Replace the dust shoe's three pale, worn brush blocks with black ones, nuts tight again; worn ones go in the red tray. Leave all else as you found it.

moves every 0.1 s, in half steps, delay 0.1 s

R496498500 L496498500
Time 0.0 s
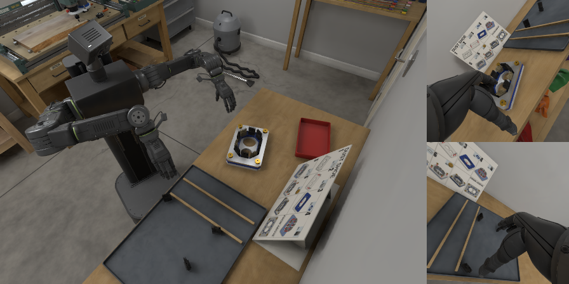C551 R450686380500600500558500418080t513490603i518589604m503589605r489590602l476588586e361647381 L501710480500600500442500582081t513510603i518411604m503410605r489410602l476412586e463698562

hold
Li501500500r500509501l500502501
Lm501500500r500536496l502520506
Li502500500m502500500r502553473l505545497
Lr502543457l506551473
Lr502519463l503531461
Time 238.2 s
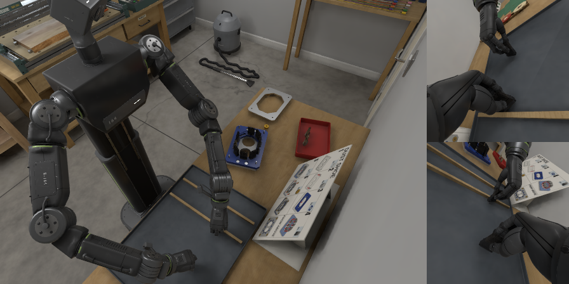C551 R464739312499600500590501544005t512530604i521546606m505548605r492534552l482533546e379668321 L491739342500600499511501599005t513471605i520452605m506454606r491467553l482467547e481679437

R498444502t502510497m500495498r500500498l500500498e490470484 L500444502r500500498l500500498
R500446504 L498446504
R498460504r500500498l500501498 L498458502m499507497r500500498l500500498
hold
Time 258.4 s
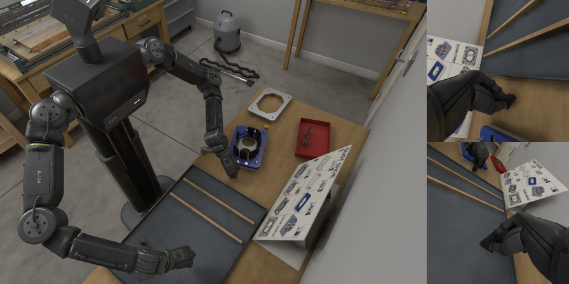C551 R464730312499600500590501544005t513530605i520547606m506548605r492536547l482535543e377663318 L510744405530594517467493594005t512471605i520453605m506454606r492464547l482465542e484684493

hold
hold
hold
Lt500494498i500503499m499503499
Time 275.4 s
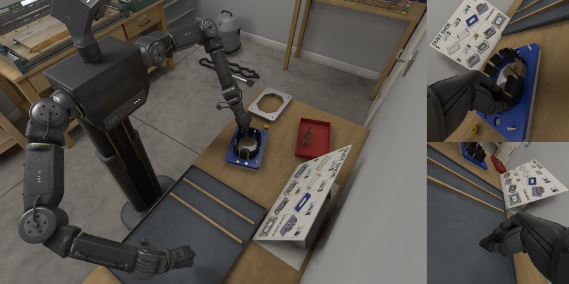C551 R465730312499600500590501544005t513529605i521546606m506548605r492536547l482535543e377663318 L523738464506600502446502584005t512471605i521455606m505453605r492464547l482465543e481644531

L496500500500500502500
L496502500
L498502502498500504500
L498504502498500504500
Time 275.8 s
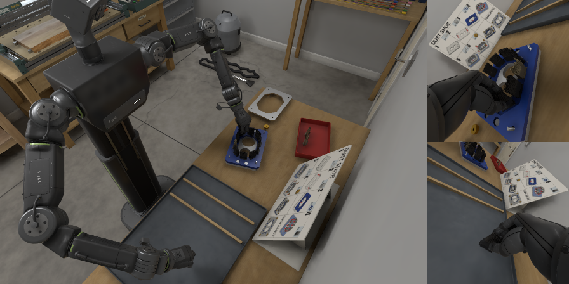C551 R465730312499600500590501544005t513529605i521546606m506548605r492536547l482535543e377663318 L523738464505600502446501584005t512471605i521455606m505453605r492464547l482465543e481644530

L500504502496500506500
L500504502496500506500
hold
L498500500498500504500
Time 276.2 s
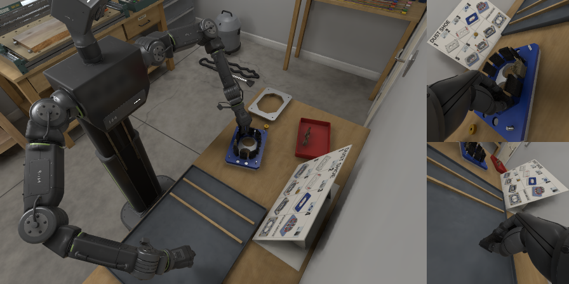C551 R465730312499600500590501544005t513529605i521546606m506548605r492536547l482535543e377663318 L524739464502600500446501584005t512471605i521455606m505453605r492464547l482465543e482644530

hold
L498498500
hold
hold
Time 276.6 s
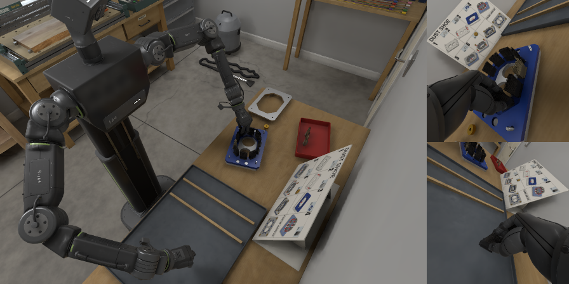C551 R465730312499600500590501544005t513529605i521546606m506548605r492536547l482535543e377663318 L524739464501600500446501584005t512471605i521455606m505453605r492464547l482465543e482644530

hold
L498502502
L498504502
L498506502
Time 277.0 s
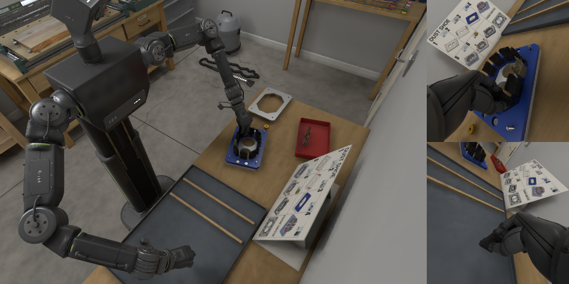C551 R465730312499600500590501544005t513529605i521546606m506548605r492536547l482535543e377663318 L524739464501600500446501584005t512471605i521455606m505453605r492464547l482465543e482644530

L498506502
hold
Lt501491497i498505498
Lt500497499i499502499m500501499
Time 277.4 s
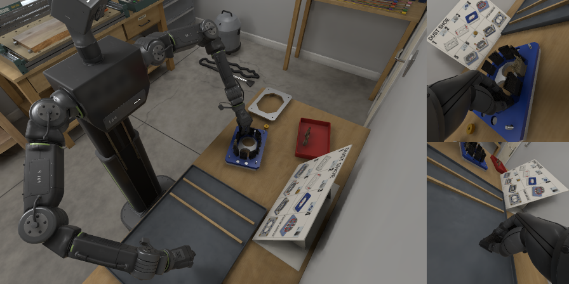C551 R465730312499600500590501544005t513529605i521546606m506548605r492536547l482535543e377663318 L524740464501600500446501584005t512471605i520455606m505453605r492464547l482465543e482645529

Lt500501500i500499500m500499500
Lt500501500
Lt500502500i500498500m500498500
L498490500t500502500i500497500m500497500
L498478500t500505500i500493500m500494500r500501501l500501501
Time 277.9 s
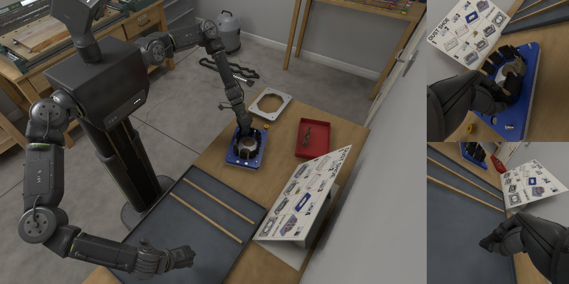C551 R465730312499600500590501544005t513529605i521546606m506548605r492536547l482535543e377663318 L524740465501600500446501584009t512474605i520453606m505451605r492464547l482465543e482645529

L498466500t501509500i500488500m500490500r500502503l500501503
L496456500i500489500m500491500r500501505
L496448500t501504500l501501505
L494446498500498500500r500500502
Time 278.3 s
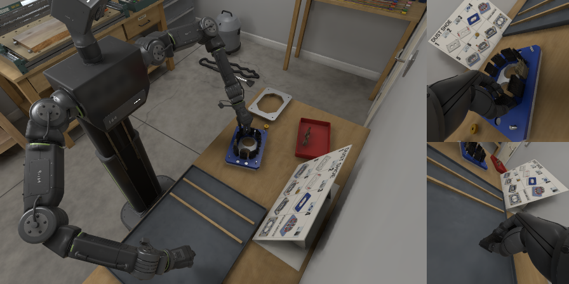C551 R465730312499600500590501544005t513529605i521546606m506548605r492536547l482535543e377663318 L524735464501600500446501584029t513482605i520441606m505441605r492466551l482466546e482640531

L488458488500486502500r500500503l500501503
L480476474500472502500
L469492453500450502500l500500501
L463496435500432500500r500500502
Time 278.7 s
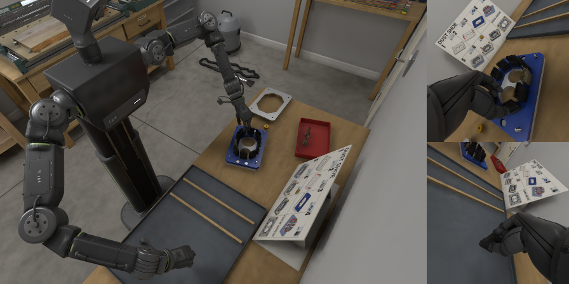C551 R465730312499600500590501544005t513529605i521546606m506548605r492536547l482535543e377663318 L522730462500600501439499579030t513482605i520439606m505439605r492466554l482467550e482638531

L459496425498418498500e510578474
L459494423498416498500
L463496433498428498500
L469498449498444498500
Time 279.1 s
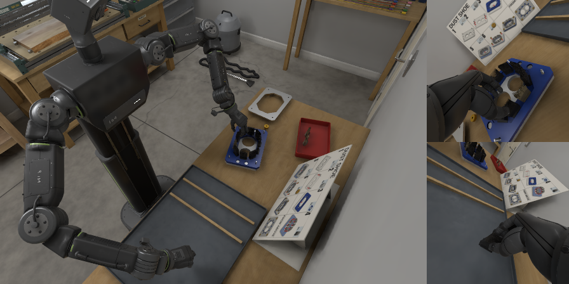C551 R465730312499600500590501544005t513529605i521546606m506548605r492536547l482535543e377663318 L517730451499600500413499549030t513482605i520439606m505439605r492466555l482467550e483650527

L479498468500464500500
hold
Rt502511496i497493497m499497499 L494498494
L496500498500498500500
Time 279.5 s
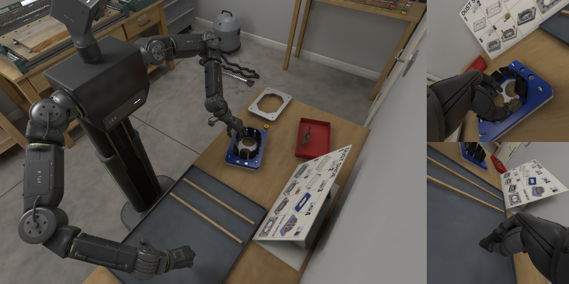C551 R465730312499600500590501544005t513529605i521546606m506548605r492536547l482535543e377663318 L514730446499600500405499531030t513482605i520439606m505439605r492466555l482467550e484657524

hold
L498500500
hold
hold
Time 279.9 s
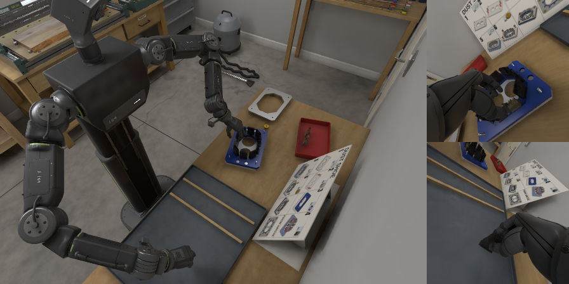C551 R464730312499600500590501544005t513529604i520546606m505548605r492536547l482535543e377663318 L514730446499600500405499530030t513482605i520439606m505439605r492466555l482467550e484657524

hold
L500500502
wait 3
Rt501510497m500496498 L498512500
L498526500
L498538500
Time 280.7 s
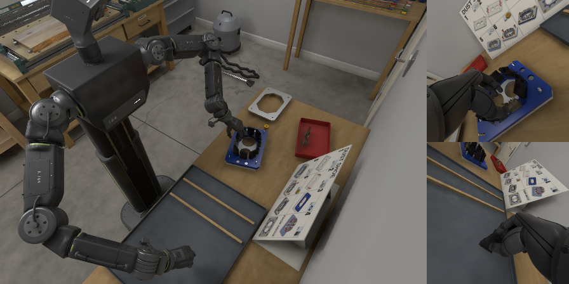C551 R464730312499600500590501544005t513529604i520546606m505548605r492536547l482535543e377663318 L514731446499600500405499530030t513482605i520439606m505439605r492466555l482467550e483658523

L498542502500500498500
L498544502
L498540502t500495500i500505500m500503500
L498530502t500493500i500507500m500505500
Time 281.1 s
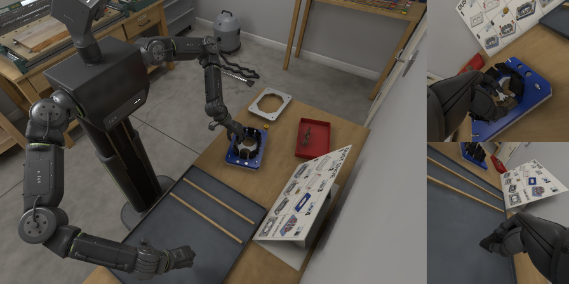C551 R465730312499600500590501544005t512529605i520546606m505548605r492536547l482535543e377663318 L514737446500600500405500530030t513482605i520439606m505440605r492466555l482467550e482662522

Li500507500m500505500
Lt500494500i500507500m500505500
Lt500494500i500507500m500505500
Lt500494500i500507500m500505500
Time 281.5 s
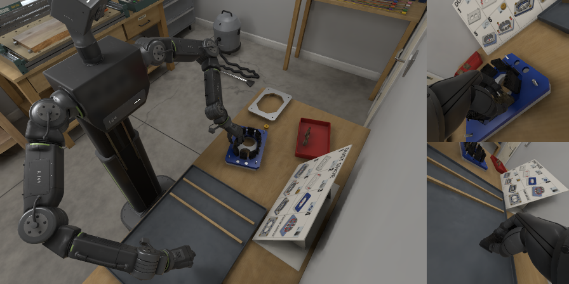C551 R464730312499600500590501544005t512529605i520546606m505548605r492536547l482535543e377663318 L514740446500600500405500530014t513474605i520448606m505446605r492466555l482467550e482663522

Ri499494498 Lt500494500i500507500m500505500
Lt500497500i499504500m500505500
L498500500500498500500t500499499i499502499m500505500
L498500500
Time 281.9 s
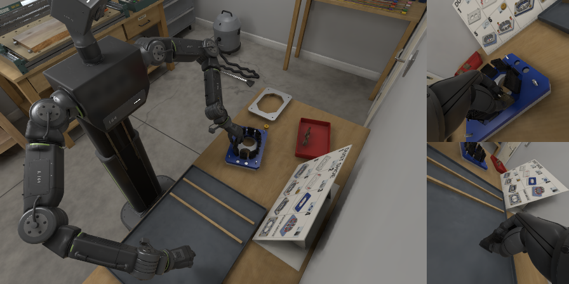C551 R464730312499600500590501544005t512529605i520546606m505548605r492536547l482535543e377663318 L514740446500600500405500530007t513471606i521452607m505452606r492466555l482467550e482663522

L498498500t500490498i499508498m500502499
L498492500t501485496i499509498m500503498r500500497l500500498
L498484500t501485496l501500498
L498476502t501487496i497509497
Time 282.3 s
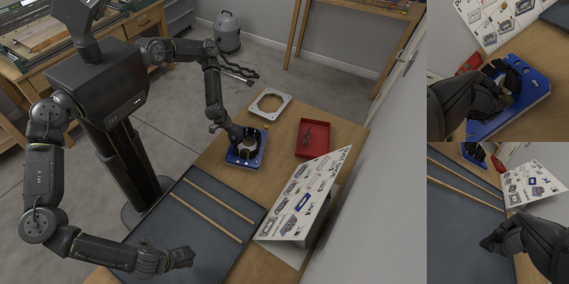C551 R465730312499600500590501544005t512529605i520546606m505548605r492536547l482535543e377663318 L514740446500600500404500530005t513470605i521453607m505452606r492466554l482467549e482663522

L498466502i497509497m500504498r500500498l501500498
L498450502r500500498
L498434500
L498426500t503487496i498507497m499505497r500500498l500500498
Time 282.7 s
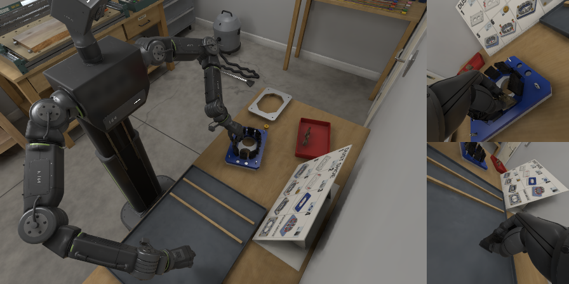C551 R464730312499600500590501544005t512529605i520546606m505548605r492536547l482535543e377663318 L514734446500600500404500529005t512470605i521454607m506452606r492466551l483467547e483659523

L498430500
L498450500
L498470502r500499498l500499498
hold
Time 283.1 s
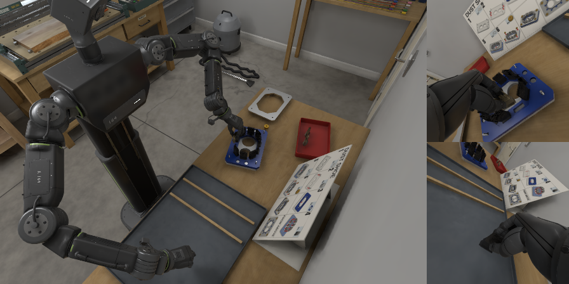C551 R464730312499600500590501544005t512529605i520546606m505548605r492536547l482535543e377663318 L514725446500600500404500530005t512470605i521454606m505452605r492466550l482467545e484655525

hold
hold
Lt503487496r499499499l500499499
hold
B495501500
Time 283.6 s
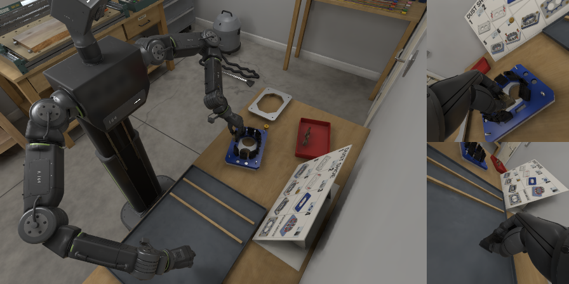C551 R465730312499600500590501544005t512529605i520546606m505548605r492536547l482535543e377663318 L514724446500600500404500530005t512470605i521454606m505452605r492465548l482465543e484654525

B486503500
B474506500
B464508499
B455510499
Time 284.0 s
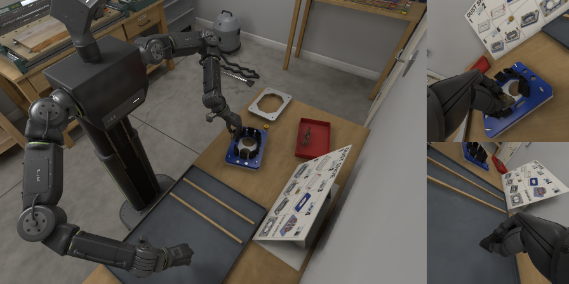C551 R460731317499600500590501544005t512529605i520546606m505548605r492536547l482535543e370663325 L510724451500600500404500530005t512470605i521454606m505452605r491465547l482465543e477654532

B447512499
B441514500
B436515499
Lt504487496r500499499 B433515499
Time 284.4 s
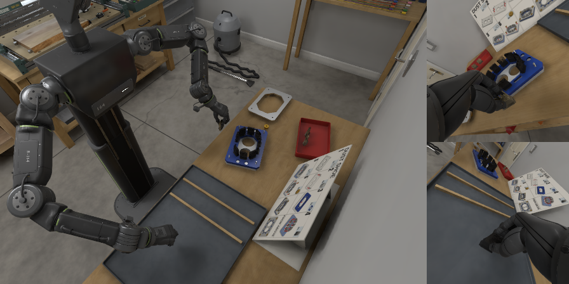C551 R444730335499600500590501544005t512529605i520546606m505548605r492536547l482535543e354663344 L494724469500600500405500530005t512470605i521454606m505452605r491465547l482465543e462654550

B432516499
B432516500
L498500500 B434515499
B438514499
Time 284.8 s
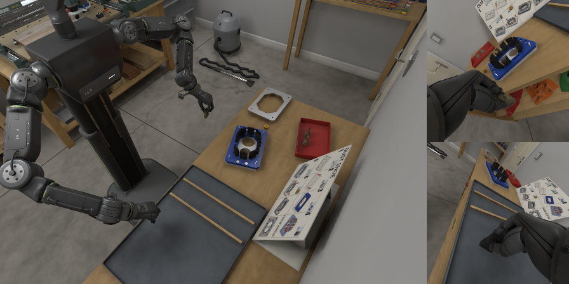C551 R425730357499600500590501544005t512529605i520546606m505548605r492536547l482535543e335663366 L475724491500600500405500530005t513470605i521454606m505452605r491464547l482465543e443654572

B444513499
B451511500
B460509500
B470507499
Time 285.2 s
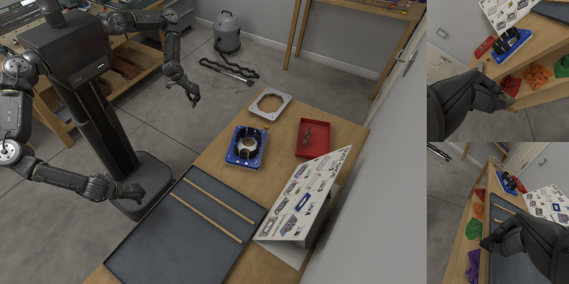C551 R409730375499600500590501544005t512529605i520546606m505548605r492536547l482535543e321663382 L459724508500600500405500530005t513470605i521454606m505452605r491464547l482465543e429655588

B480505499
B490502500
B497505500
B500514500
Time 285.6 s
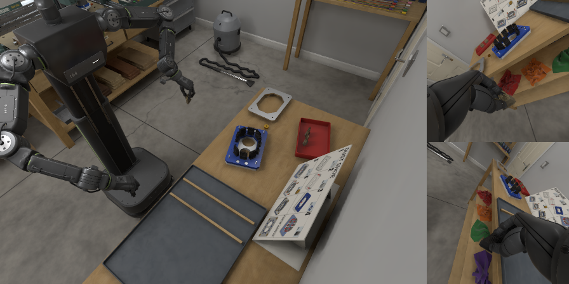C551 R404729380499600500590501544005t512529605i520546606m505548605r492536547l482535543e318663387 L455724514500600500405500530005t513470605i521454606m505452605r491464547l482465542e426654592

B501526500
B501538501
B500548501
B499555501
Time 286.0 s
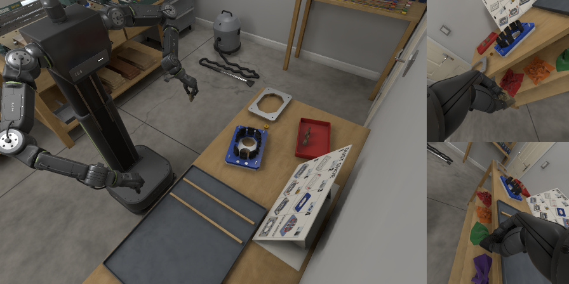C551 R412730389499600500590500544005t512529605i520546606m505548605r492536547l482535543e326663398 L462724522500600500405500530005t513470605i521454606m505452605r491464547l482465542e434654604

B500559500
B500561500
B500561500
B500558501
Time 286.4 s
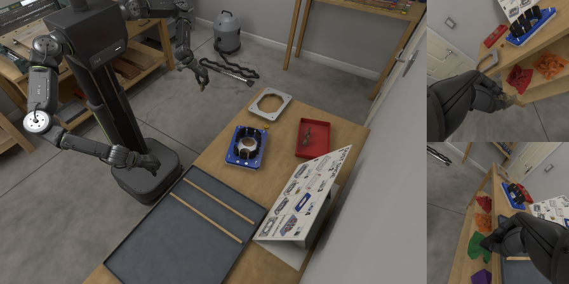C551 R427730410499600500590501544005t512529605i520546606m505548605r492536547l482535543e341663419 L477724543500600500405500530005t513470605i521454606m505452605r491464547l482465542e449654625

B500552501
B500544501
B500534500
B500523500
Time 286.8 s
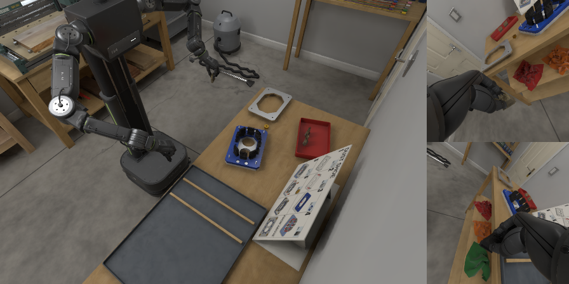C551 R440730427499600500590501544005t512529605i520546606m505548605r492536547l482535543e352663434 L490724561500600500405500530005t513470605i521454606m505452605r491464547l482465542e460654640

hold
B504503500
B511502500
B519504500
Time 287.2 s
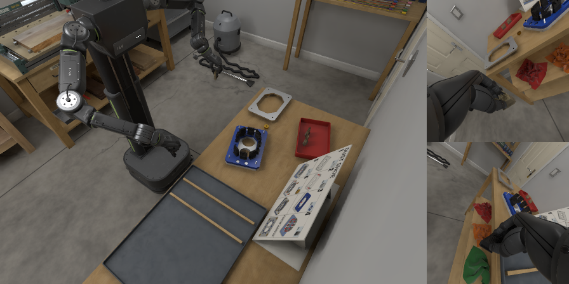C551 R442730429499600500590501544005t512529605i520546606m505548605r492536547l482535543e356663435 L492723563500600500405500530005t513470605i521454606m505452605r491464547l482465542e464655641

B527506500
B535509500
B542511500
B548512501
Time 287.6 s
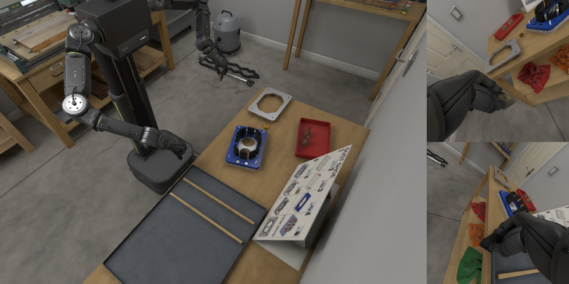C551 R454730425499600500590501544005t512529605i520546606m505548605r492536547l482535543e369663430 L504724558500600500405500530005t513470605i521454606m505452605r491464547l482465542e477654636

B552513501
B556514500
B558514500
B559514501
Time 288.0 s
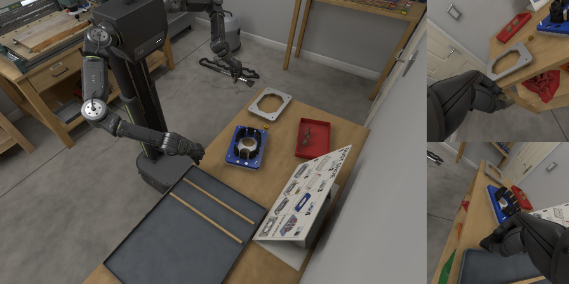C551 R475730416499600500590501544005t512529605i520546606m505548605r492536547l482535543e391663421 L525724549500600500405500530005t513470605i521454606m505452605r491464547l482465542e498654627

B559514501
B557514500
B554514500
B550513500
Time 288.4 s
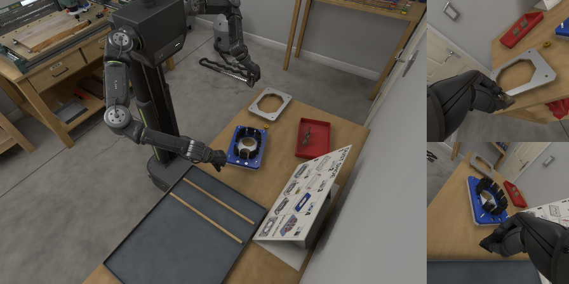C551 R499730406499600500590501544005t512529605i520546606m505548605r492536547l482535543e413663411 L548724540500600500404500530005t513470605i521454606m505452605r491464547l482465542e521654618

B545511501
B539509501
B532508500
B524506500
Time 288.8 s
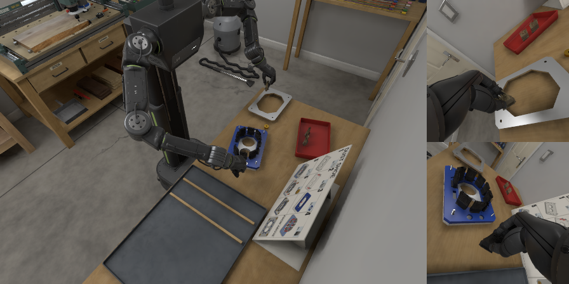C551 R516730400499600500590501544005t512529605i520546606m505548605r492536547l482535543e429663405 L566724533500600500404500529005t513470605i521454606m505452605r491464547l482465542e537654612

Lt503486495 B515504500
hold
hold
hold
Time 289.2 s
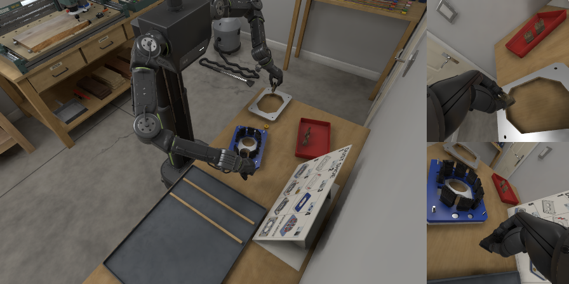C551 R521730398499600500590501544005t512529605i520546606m505548605r492536547l482535543e433663403 L571724531500600500404500529005t513470605i521453606m505452605r491464547l482465542e540654610

hold
hold
hold
hold
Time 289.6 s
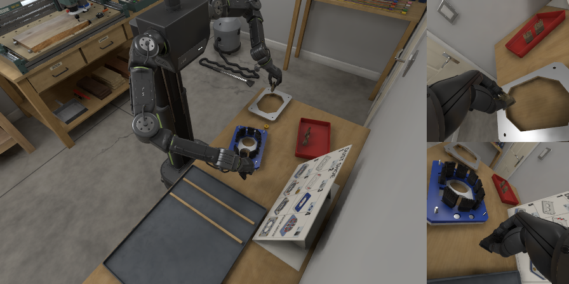C551 R521730398499600500590501544005t512529605i520546606m505548605r492536547l482535543e434663404 L570724532500600500404500529005t513470605i521453606m505452605r491464547l482465542e540654610

hold
hold
L508498488500502500500
L521500470500506500500
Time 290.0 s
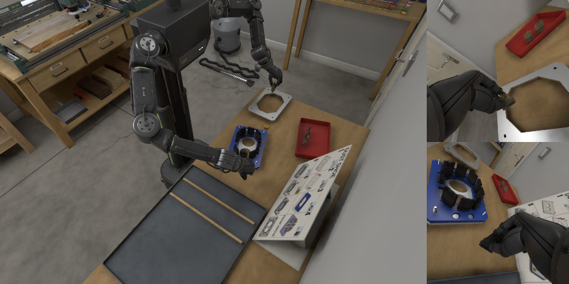C551 R521730398499600500590501544005t512529605i520546606m505548605r492536547l482535543e433663404 L570724532500600500404500530005t513470605i521453606m505452605r491464547l482465542e540654610

L543500443500510500500
L559498421500514500500
L574498399500518500500
L586496384498522500500
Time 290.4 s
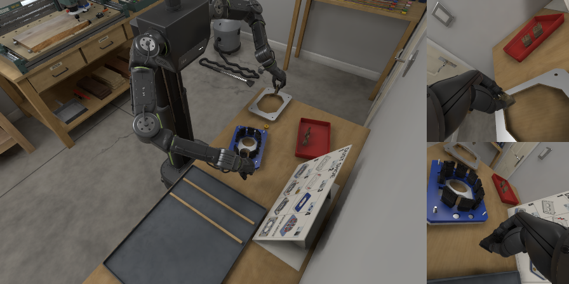C551 R521730398499600500590501544005t512529605i520546606m505548605r492536547l482535543e433663404 L577724523499600500406499534005t513470605i521453606m505452605r491464547l482465542e543662602

L594496374498524500500
L598496368498524500500e544544373
L599496366498524498500e543530363
L599496366498524498500
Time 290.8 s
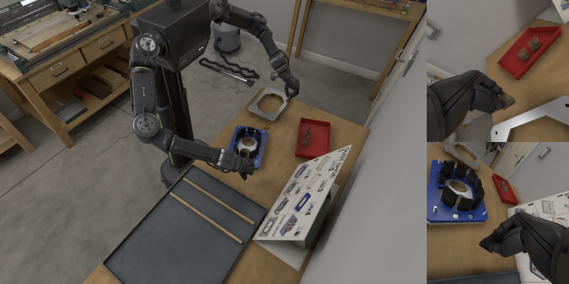C551 R521730398499600500590501544005t512529605i520546606m505548605r492536547l482535543e433663403 L591724504498600500411498545005t513470605i521453606m505452605r491464547l482465542e549670584

L598502368498524498500
L592512374498522498500
L576534397498516498500
L557556423
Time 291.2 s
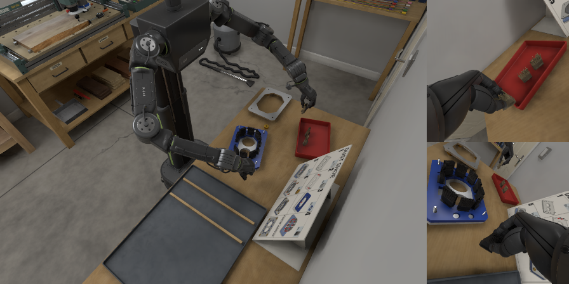C551 R521730398499600500590501544005t512529605i520546606m505548605r492536547l482535543e433663403 L607726484498600500417498556005t513470605i521453606m505452605r491464547l482465542e554672562

L533570453500504496500
L518572476
L506562492
L502550500
